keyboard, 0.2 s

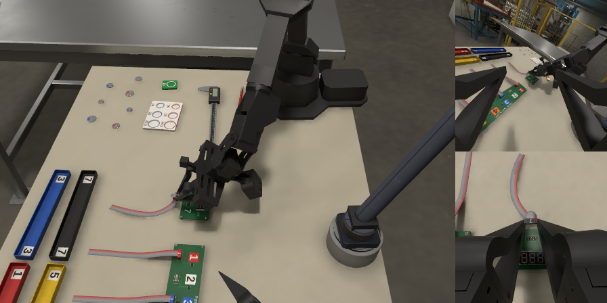R -102 695 537, -61 79 4, 5 -1 100, 16. L -37 527 241, -41 12 90, 82 -38 43, 66. Camera 731, -1 72 69, 100 1 0

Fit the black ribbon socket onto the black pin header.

R> d5 k1 l2 x10
